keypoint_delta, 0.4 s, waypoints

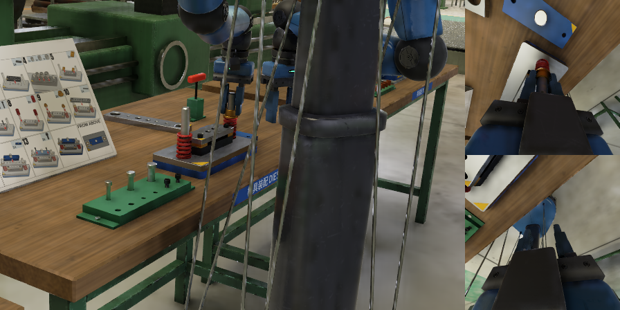R 136 385 1524, 0 100 0, 84 0 55, 45. L 25 422 1706, 0 100 0, 98 0 -19, 27. Base. Camera 529, 2 30 95, 100 -7 0

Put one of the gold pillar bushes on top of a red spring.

R500500500496500497504500502 L500501500509501498490500502 B500500500
